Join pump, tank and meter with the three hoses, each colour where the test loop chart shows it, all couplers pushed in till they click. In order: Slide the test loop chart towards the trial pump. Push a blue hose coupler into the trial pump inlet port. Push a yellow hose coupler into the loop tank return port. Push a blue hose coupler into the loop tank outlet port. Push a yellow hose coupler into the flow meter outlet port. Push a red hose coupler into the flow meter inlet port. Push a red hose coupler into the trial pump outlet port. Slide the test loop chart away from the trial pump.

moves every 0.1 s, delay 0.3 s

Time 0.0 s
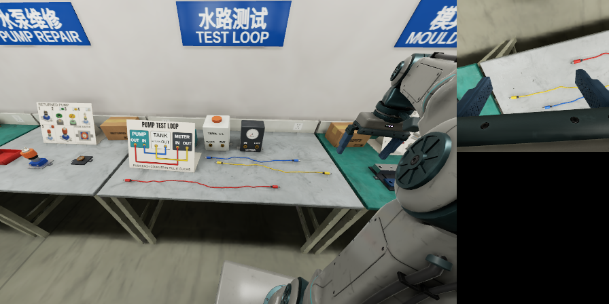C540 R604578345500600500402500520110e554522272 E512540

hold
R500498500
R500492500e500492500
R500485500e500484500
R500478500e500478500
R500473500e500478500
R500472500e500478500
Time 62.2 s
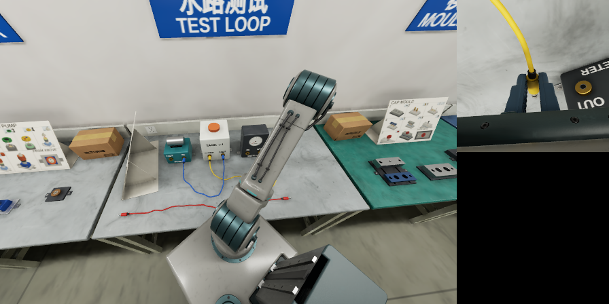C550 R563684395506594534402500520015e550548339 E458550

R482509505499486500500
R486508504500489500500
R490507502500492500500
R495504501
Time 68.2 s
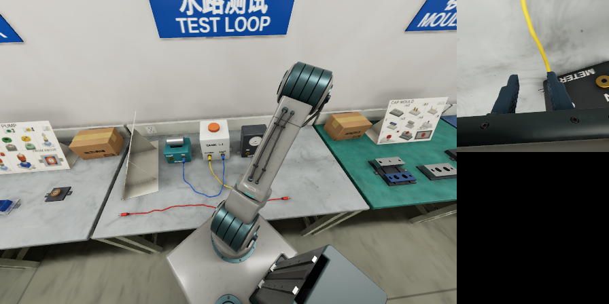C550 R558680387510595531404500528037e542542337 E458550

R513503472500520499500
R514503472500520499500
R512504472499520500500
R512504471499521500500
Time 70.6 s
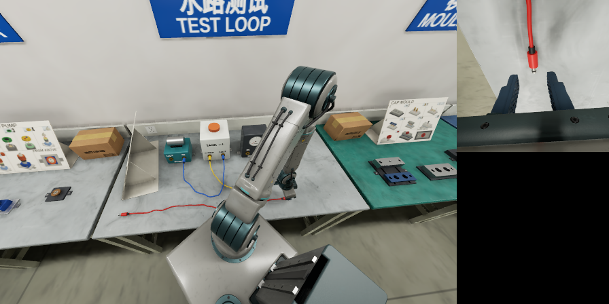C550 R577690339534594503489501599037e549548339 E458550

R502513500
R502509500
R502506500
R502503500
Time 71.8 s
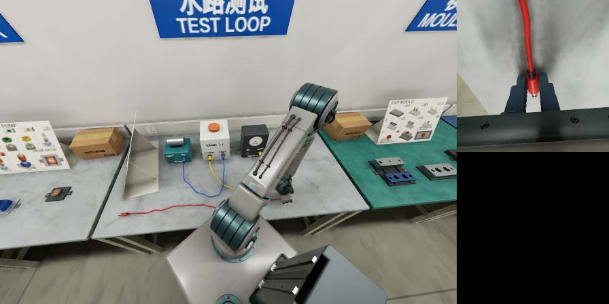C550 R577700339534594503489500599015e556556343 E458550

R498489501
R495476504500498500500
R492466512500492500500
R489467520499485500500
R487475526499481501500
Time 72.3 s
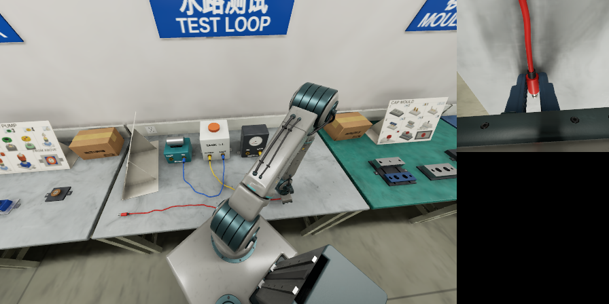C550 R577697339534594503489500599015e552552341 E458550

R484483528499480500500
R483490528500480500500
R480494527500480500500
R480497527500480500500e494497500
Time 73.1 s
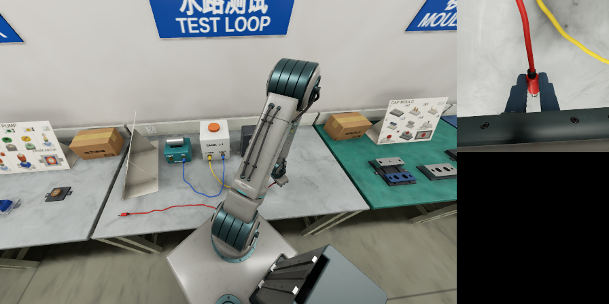C550 R564683359529594518443501582015e536541339 E458550

R478499526500480500500
R478500526501480500500
R477500526500480500500
R477500526500480501500
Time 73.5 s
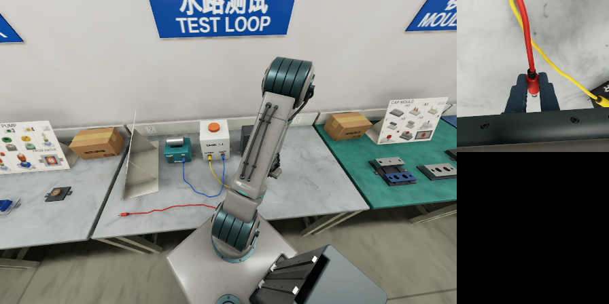C550 R555683369522594526422501562015e533541340 E458550

R477500525500480501500
R478501525500480500500
R478502524500479500500
R479504524500480500500
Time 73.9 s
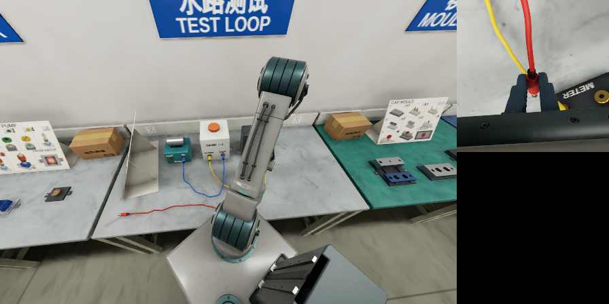C550 R545683381512594532406501535015e532542342 E458550

R481505522500481501500
R483507519500484501500
R486508515500486500500
R490509511500489500500
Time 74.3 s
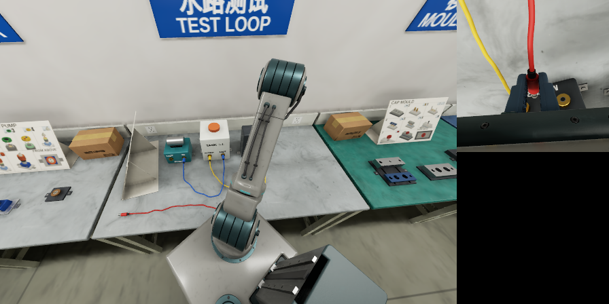C550 R537684390504594534401501510015e533545345 E458550

R493508507500492500500
R497505503500496500500
R499501501
hold
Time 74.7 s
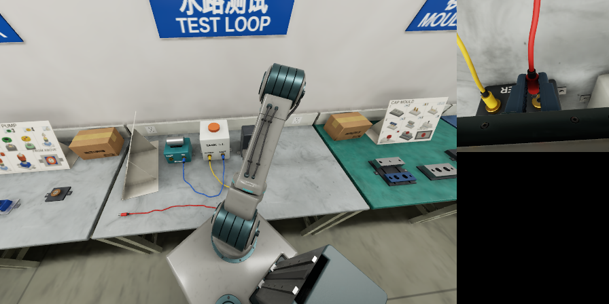C550 R532687395498594534400500492015e535548348 E458550

hold
R500500500
R500500502500499501500
R500500503
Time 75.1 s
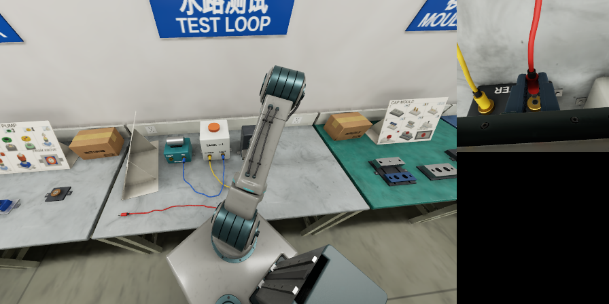C550 R531688396497594534401501489015e535549349 E458550

R500500505
R499500506
R499500506
R499500505
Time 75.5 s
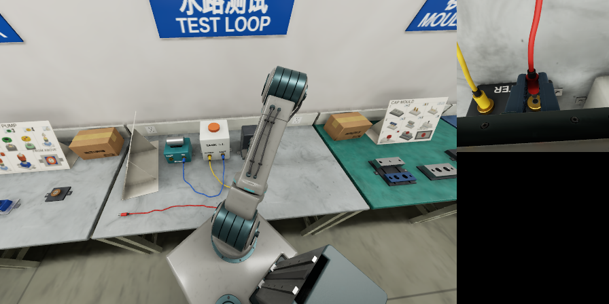C550 R531688397496594534401500489015e536549349 E458550

R499500506
R499500506
R500499506
R500499506
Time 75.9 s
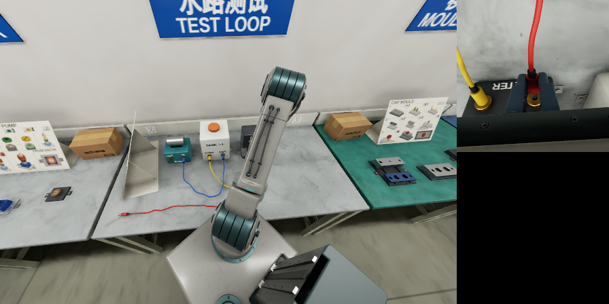C550 R531688399496594534401500489015e536550349 E458550

R499499506
R499499507501500500500
R499499508502500500500
R498499509
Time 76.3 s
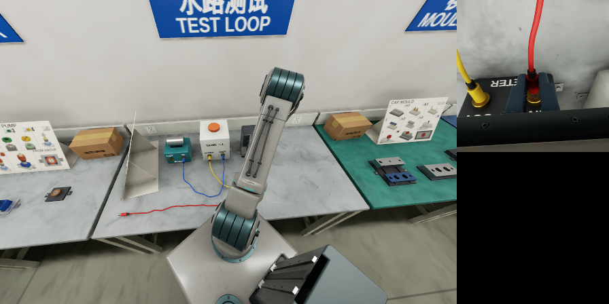C550 R531688401496594533401500489015e535550350 E458550

R499499508
R499499509
R498499510
R498499512503500500500
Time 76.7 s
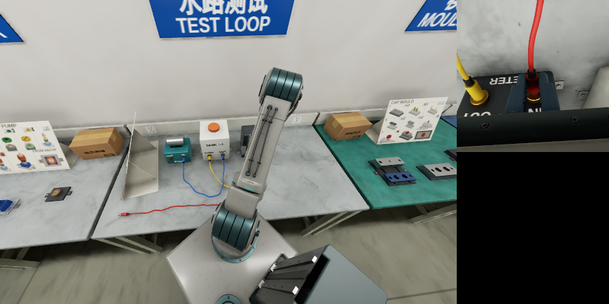C550 R531688403496594533401500489015e535551351 E458550

R498499513
R498499515
R498499513
R498499515
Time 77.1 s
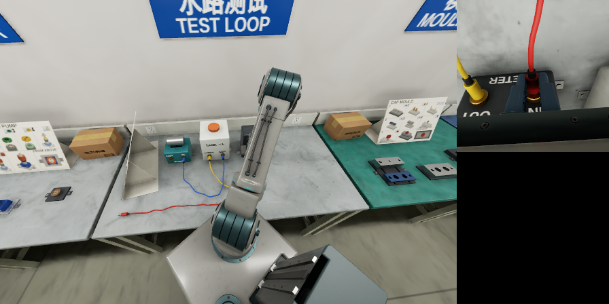C550 R530688404496594533401500489015e534551352 E458550

R498499517
R500501502500500500500
hold
hold
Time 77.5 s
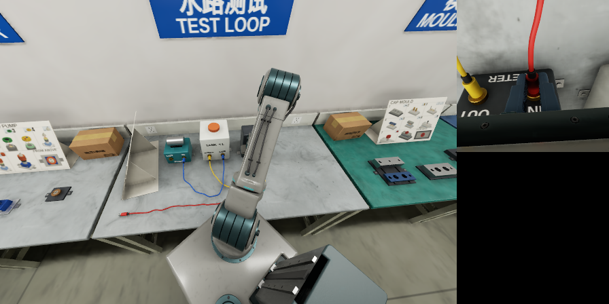C549 R530688405496595532401500489015e534551353 E458550

R499501502
hold
R499501502
hold
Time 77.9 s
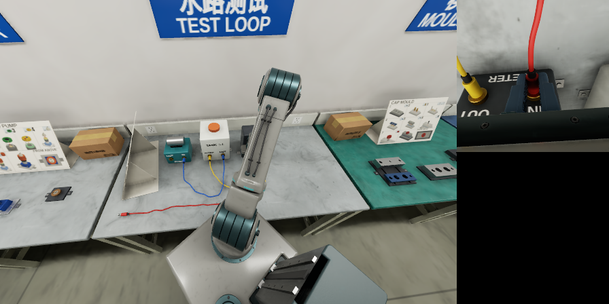C550 R531688404496595532401500489015e534551352 E458550

R500501498
R500501495
R500501494
hold
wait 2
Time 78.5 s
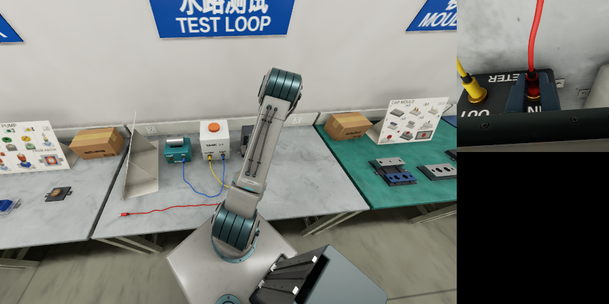C550 R531688404496594534401500489015e535551351 E458550

hold
R500501496498500500521
R500499497
R500489498
R497479494500499500500
R488475486500497500500
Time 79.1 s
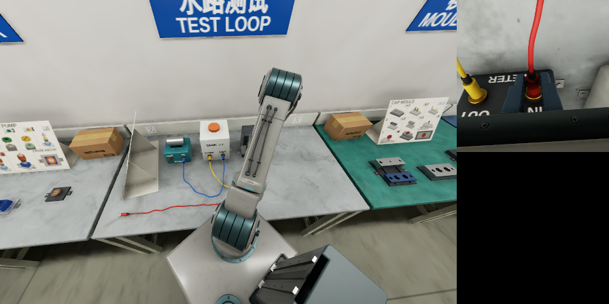C550 R531688403496594533401500489036e534551351 E458550

R477477481499494500500
R465484478499490500500
R456490476499487500500
R450495474499486500500
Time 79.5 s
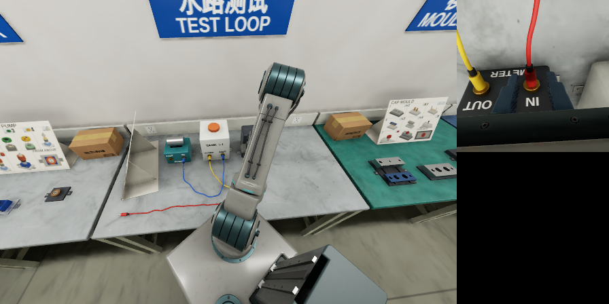C550 R528681400495594532401500486036e531543344 E458550

R448498474498485500500
R447501475498485500500
R447502475499485500500
R447503475499485500500
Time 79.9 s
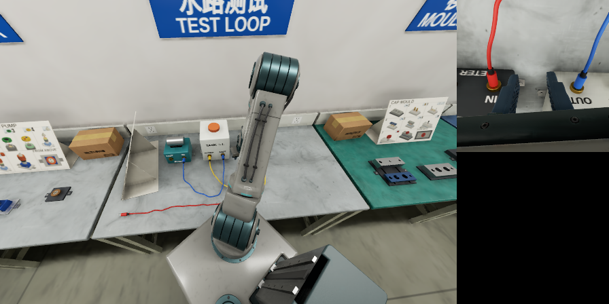C550 R510677389490595530405500469036e522538341 E458550

R447504475499485500500
R448504475498485500500
R448504475499485500500
R448503474499485500500
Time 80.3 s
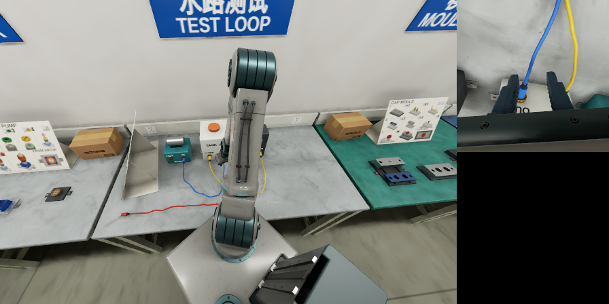C550 R488678379485596525414499449036e508537342 E458550

R448503473499485500500
R449503472499486500500
R450503471500486501500
R450503470500486501500
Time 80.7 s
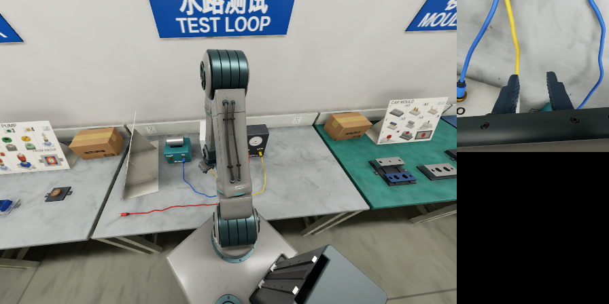C550 R465679367480596520428499431036e492537341 E458550

R451503469500485501500
R451502468501485500500
R451501468501486501500
R451501468500486501500
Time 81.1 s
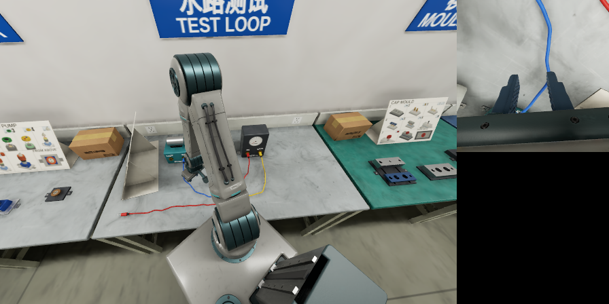C550 R447680356476596516441498419036e477538337 E458550

R452502468500486501500
R452502469501485501500
R451501468501486501500
R451501468500486501500
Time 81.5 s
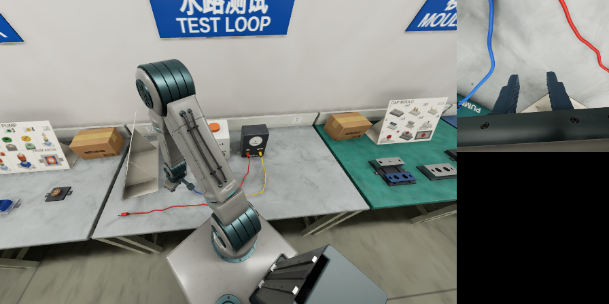C550 R427681343473596511459499409036e463540329 E458550

R451502469500486500500
R450502471500485500500
R449501473500485501500
R449501477500486501500
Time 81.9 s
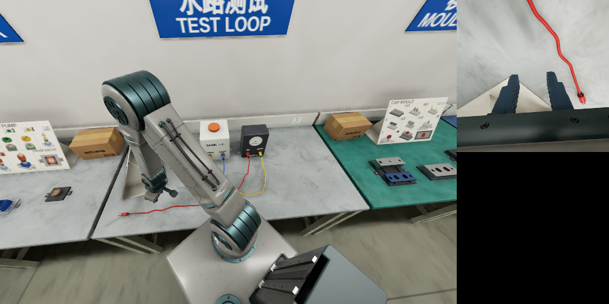C550 R407682330470595506478499402036e452543320 E458550

R451502480500486501500
R454502485499488501500
R460502491499489500500
R469501496499492500500
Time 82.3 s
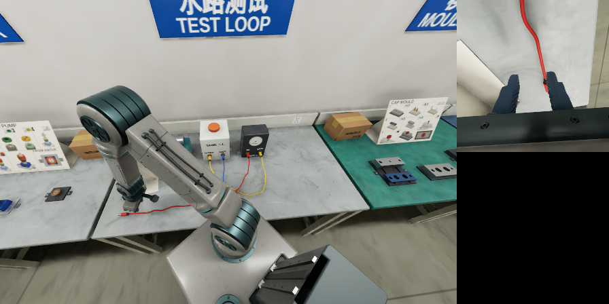C550 R384683319469595499501500400036e442548315 E458550

R476501496500494501500
R487501498500497501500
hold
R500499501
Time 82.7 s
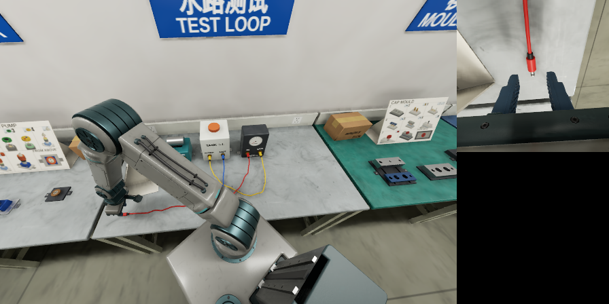C550 R371684316469595495513499401036e438554316 E458550

hold
hold
R500500500
R500506501
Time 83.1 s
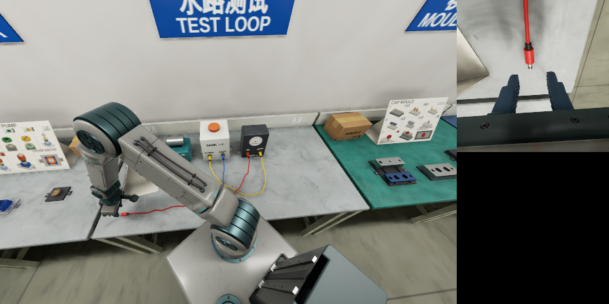C550 R369684315469595494514499401036e437555316 E458550

R502516502501501500500
R503525503
R502527502501502500500
R501523502
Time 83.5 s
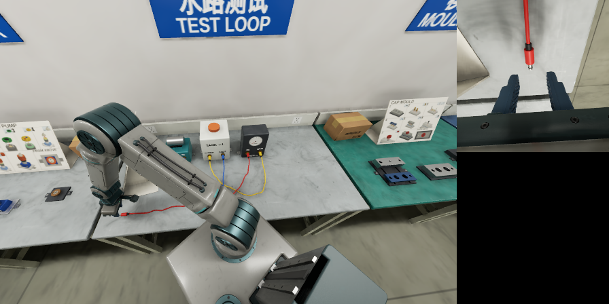C550 R369686316469595495514499401036e436557316 E458550

R499519501
R498515501
R498512501
R499508500
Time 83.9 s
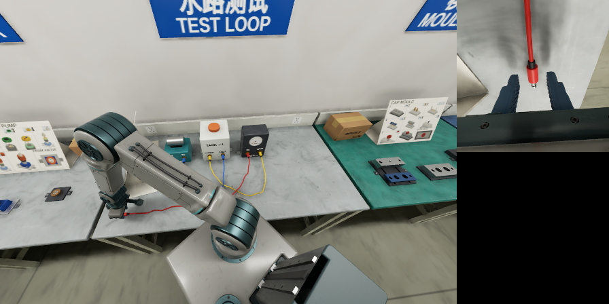C550 R370696317469595496512500401036e431563317 E458550

R499505500
R499503500
R499502500
R499503500500500500464
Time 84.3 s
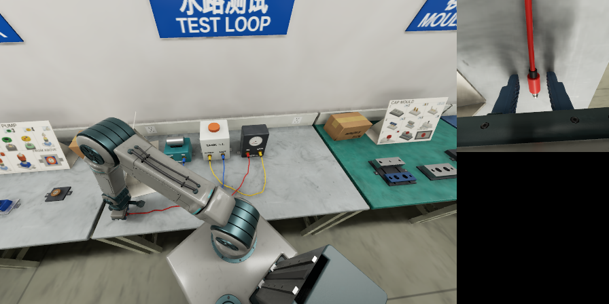C550 R369700317469595496512500401036e429566317 E458550

hold
hold
hold
hold
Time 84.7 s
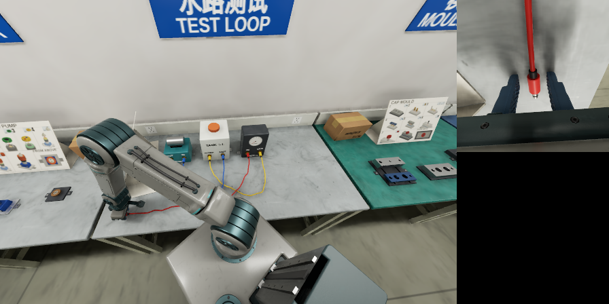C550 R369700317469595496512500401015e429566317 E458550

hold
R502491500500501500500
R506479500500502500500
R513468499501507501500
R520467499501512502500
R524474501501516502500
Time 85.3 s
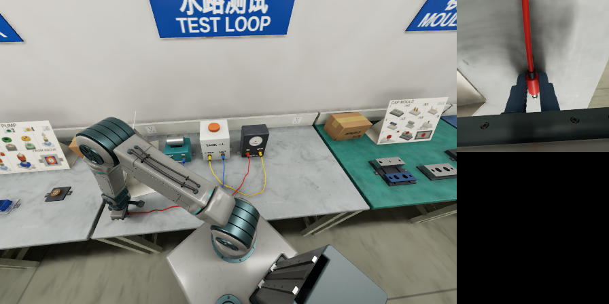C550 R371695317469595497510500400015e431563316 E458550

R526483506500518502500
R527490514500519501500
R526495521500519501500
R524498526501519501500
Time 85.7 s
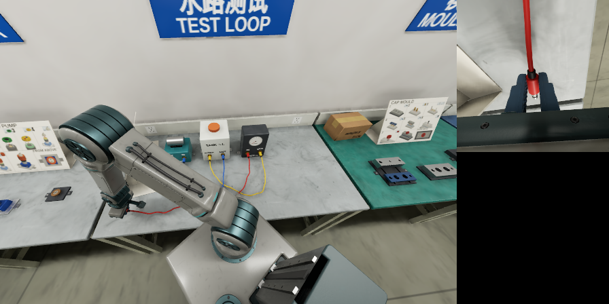C550 R379686317466594504490501400015e437551309 E458550

R523500530500519500500
R523500532500519500500
R522501535500519500500
R522501535500519500500
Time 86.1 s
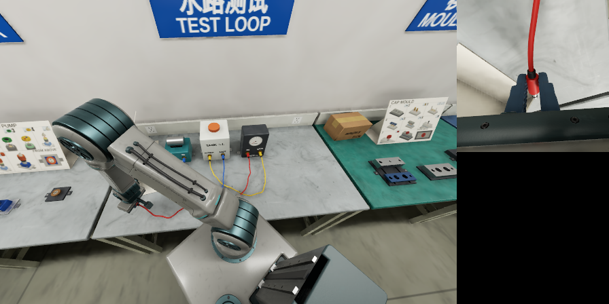C550 R390684329468594514461501408015e440548308 E458550

R521501536500519500500
R520501536500518500500
R519501537500518500500
R517500537500519500500
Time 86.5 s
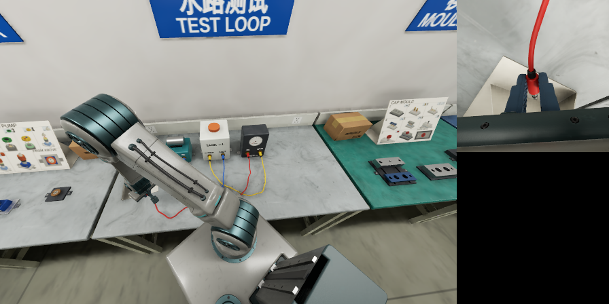C550 R398685342472594521440500420015e442548311 E458550

R515499535499519499500
R514499535499519499500
R512498535499519499500
R511499534499519499500
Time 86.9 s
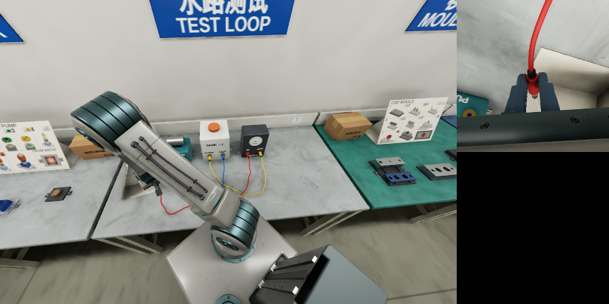C550 R405685358480594528419500441015e442549315 E458550

R509499532499518500500
R508501530499518500500
R507503529499517500500
R505506524499515499500
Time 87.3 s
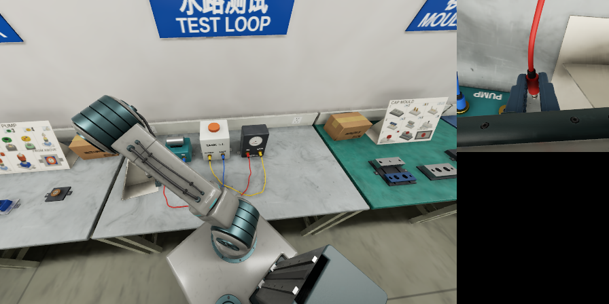C550 R409684370487594530408500461015e439552316 E458550

R505508519499512499500e487517500
R504508513499509500500e489514500
R503507509500507500500e493510502
R501504505500504500500e496506502
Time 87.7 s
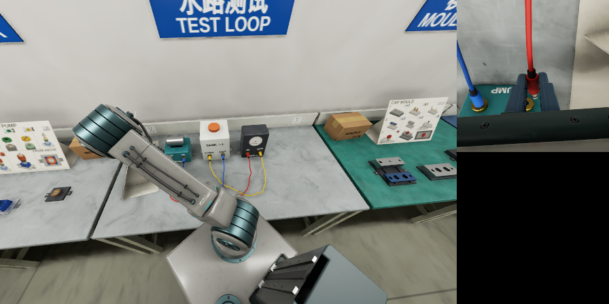C550 R412687380495595531402500482015e434558316 E458550

Re499503501
hold
hold
hold
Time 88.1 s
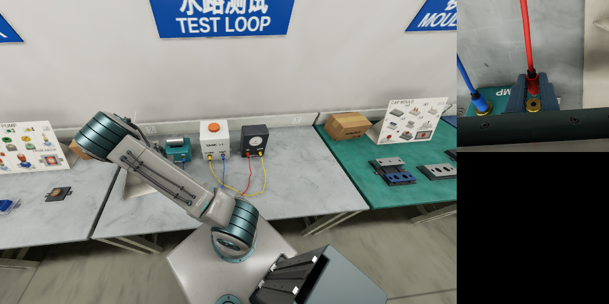C550 R412689383497595530401500489015e432561317 E458550

hold
R501500501
R502499503
R502499505499500501500
R501499506
R500500506
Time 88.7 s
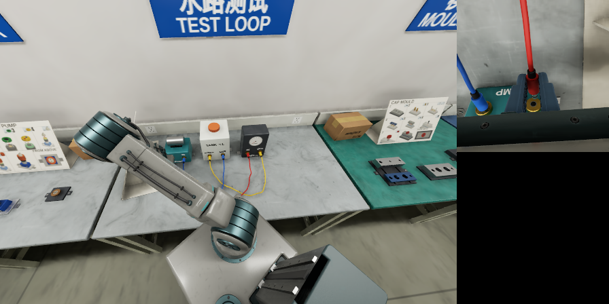C550 R412688383497595530401500489015e433561317 E458550

R500500505
R500500505
R500500506
R499500507
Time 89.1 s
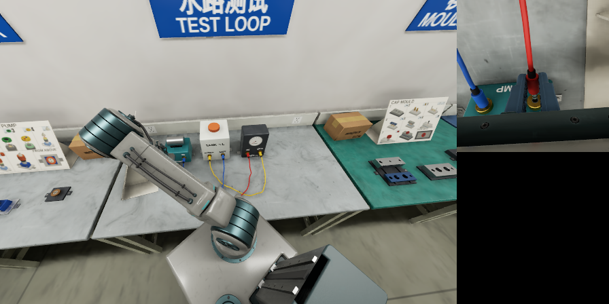C550 R413688386496595530401499489015e434561320 E458550

R499500506
R499499506
R499499507501500500500
R499499508
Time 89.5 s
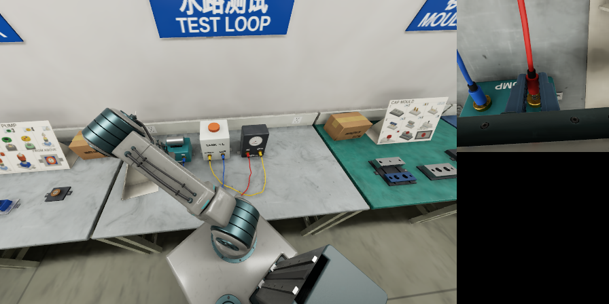C550 R412688388496596529401499489015e434562321 E458550

R499499509502500500500
R499499509
R500499509502500501500
R499499511
